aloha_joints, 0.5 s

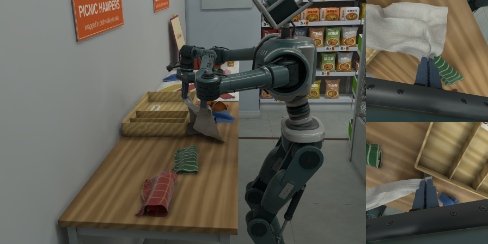R joints 81 25 -73 98 77 -101 32, 479 -73 200, 13 2 -99, 59 -80 6, 2. L joints 86 29 -79 119 84 -100 -54, 376 67 198, 12 1 -99, -60 80 -7, 2. Torso joints 418. Base. Camera 226 1697 706, 14 -93 -34, -99 -13 -4
[1.493, 0.504, -1.380, 2.080, 1.462, -1.742, -0.949, 0.02, 1.417, 0.440, -1.269, 1.703, 1.343, -1.763, 0.563, 0.02, 0.418, 0.000, 0.000, 0.000]

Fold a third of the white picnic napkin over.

[1.629, 0.476, -1.381, 2.002, 1.529, -1.740, -1.312, 0.05, 1.543, 0.579, -1.290, 1.884, 1.452, -1.769, 0.957, 0.00, 0.419, 0.000, 0.000, 0.000]
